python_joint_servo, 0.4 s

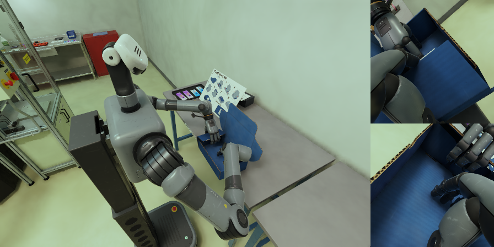R joints 27 42 -52 106 68 -55 -35, 472 -42 897, 1 2 -100, 11 99 2, 96, tips 18 -8 122, 29 106 123, 6 107 124, -18 107 121. L joints 21 46 -35 108 79 -72 -53, 471 123 940, 0 -1 -100, 5 100 -1, 58, tips 17 -4 123, 27 -82 123, 6 -74 122, -15 -79 120. Torso joints 791. Base. Camera 23 -527 1737, 30 70 -64, 90 -43 -5
right.servo_j([0.476, 0.734, -0.904, 1.842, 1.179, -0.952, -0.615])
right.gripper.move(0.096)
right.move_thumb(0.018, -0.008, 0.122)
right.move_index(0.029, 0.106, 0.123)
right.move_middle(0.006, 0.107, 0.124)
right.move_ring(-0.018, 0.107, 0.121)
left.servo_j([0.370, 0.799, -0.609, 1.893, 1.380, -1.251, -0.919])
left.gripper.move(0.058)
left.move_thumb(0.017, -0.004, 0.123)
left.move_index(0.027, -0.082, 0.123)
left.move_middle(0.006, -0.074, 0.122)
left.move_ring(-0.015, -0.079, 0.120)
torso.move(0.791)
base.move(0.000, 0.000, 0.000)

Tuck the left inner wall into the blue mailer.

right.servo_j([0.484, 0.723, -0.920, 1.816, 1.175, -0.963, -0.619])
right.move_thumb(0.017, -0.008, 0.122)
right.move_index(0.029, 0.105, 0.123)
right.move_middle(0.006, 0.104, 0.126)
left.servo_j([0.308, 0.794, -0.461, 1.833, 1.630, -1.255, -1.108])
left.gripper.move(0.065)
left.move_thumb(0.016, 0.000, 0.122)
left.move_index(0.027, -0.088, 0.123)
left.move_middle(0.006, -0.083, 0.123)
left.move_ring(-0.016, -0.087, 0.120)
